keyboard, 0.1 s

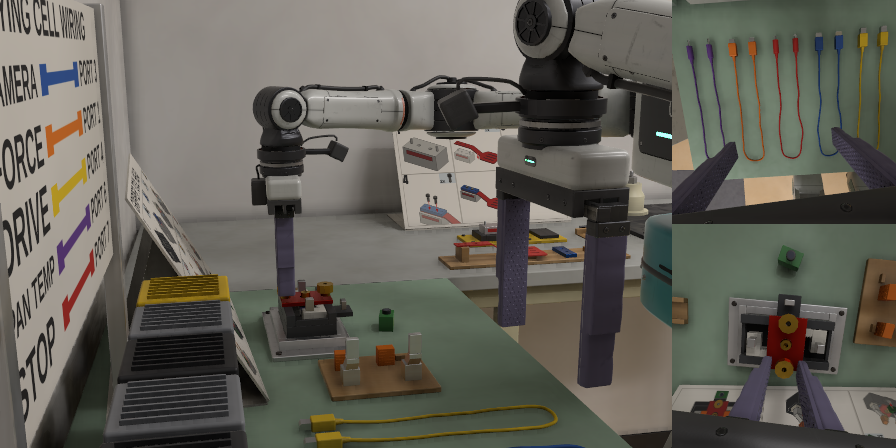R -80 337 1127, 0 100 0, 11 0 -99, 34. L 176 239 627, 0 100 0, -24 0 97, 128. Base. Camera 420, 0 21 98, 100 2 0

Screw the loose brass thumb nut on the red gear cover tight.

R> x21
